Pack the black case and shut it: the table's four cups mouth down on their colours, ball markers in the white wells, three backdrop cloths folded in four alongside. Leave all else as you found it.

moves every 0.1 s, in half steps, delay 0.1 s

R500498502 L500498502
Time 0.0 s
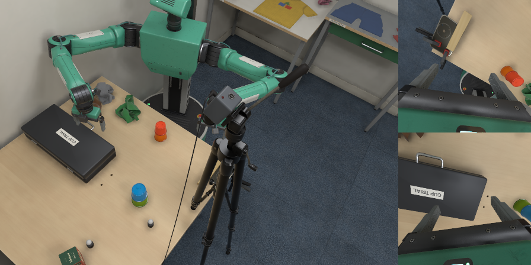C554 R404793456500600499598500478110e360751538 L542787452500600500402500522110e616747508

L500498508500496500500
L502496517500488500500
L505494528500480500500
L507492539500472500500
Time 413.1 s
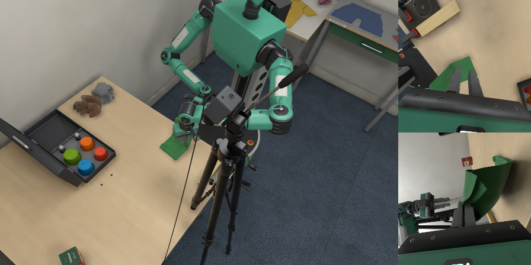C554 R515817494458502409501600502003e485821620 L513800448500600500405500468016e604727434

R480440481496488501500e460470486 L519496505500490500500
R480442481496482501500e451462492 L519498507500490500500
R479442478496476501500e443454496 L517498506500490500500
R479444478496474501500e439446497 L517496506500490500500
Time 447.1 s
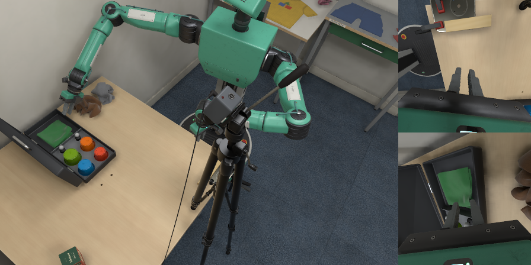C554 R358827501467582453547557567024e414740601 L530799453500600500423500436016e618724426

R523448522517498488500
R521450522515500489500
R518458519513500491500
R513466516510500492500
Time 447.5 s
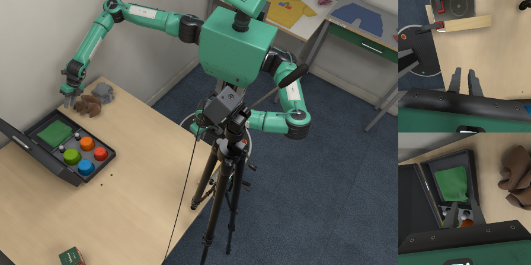C554 R362817505474589463551546573028e415738606 L530799453500600500423500436016e618724426

R508482508
R506492501502500499503
hold
R502496500
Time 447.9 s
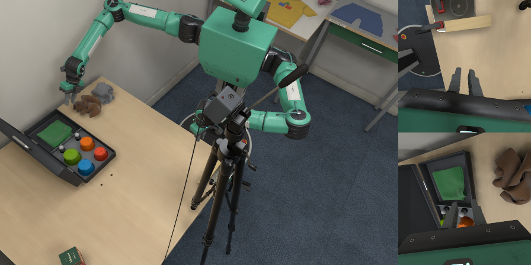C554 R362815506476591465552542574031e415738606 L530799453500600500423500436016e618724426

hold
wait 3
Re498488491 Le498504500
hold
Re497482489 Le500502500
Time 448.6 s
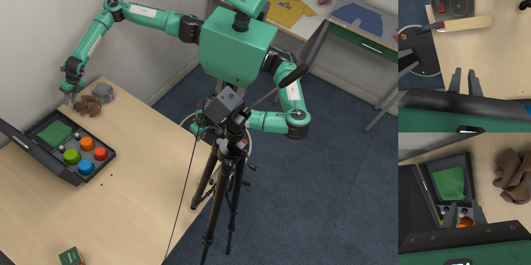C554 R362815506476591465552542574031e415737605 L530799453500600500423500436016e618724426

hold
Re499482487
Re498478485
Re499476487
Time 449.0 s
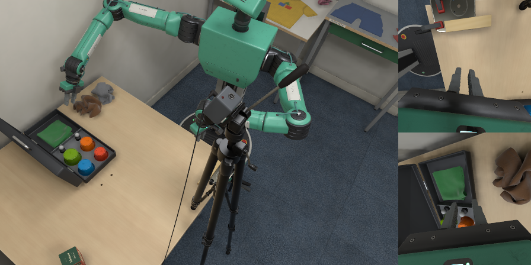C554 R362815506476591465552542574031e415733604 L530799453500600500423500436016e618723426

hold
hold
hold
hold
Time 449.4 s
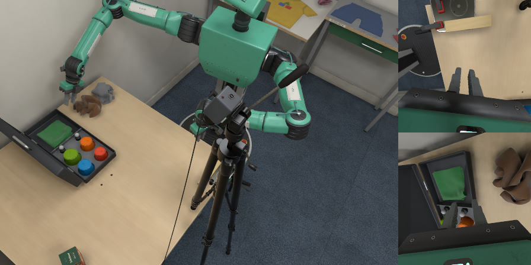C554 R362815506476591465552542574031e415732604 L530799453500600500423500436016e618724426

R509496506504494501500
R513496514506486501500
R519494521510478502500
R522494526512474503500
